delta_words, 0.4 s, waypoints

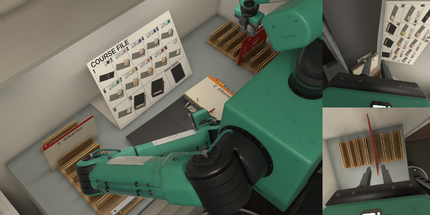R 360 1042 1193, 19 97 18, 70 0 -71, 30. L 112 1077 769, -27 63 73, -34 -77 54, 28. Base. Camera 2086, 0 79 61, 100 0 0

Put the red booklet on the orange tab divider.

R right 7 down 39 away 8 tipaway 0 L right 0 B500500500
